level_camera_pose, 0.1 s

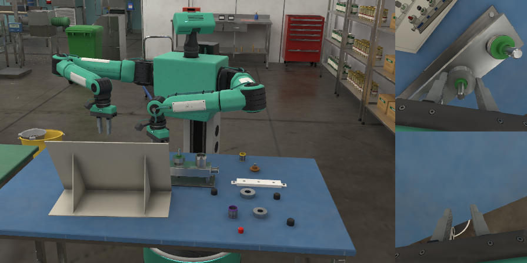R -409 663 1794, 1 100 0, -93 1 36, 33. L -150 684 1577, 0 100 0, -54 0 84, 48. Base. Camera 1634, 1 34 94, 100 -2 0
R398666698501600500407501536033 L463671644500600500446500584048 B500500500

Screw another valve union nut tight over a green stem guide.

R398666698500600500407501536033 L463671644500600499493501600034
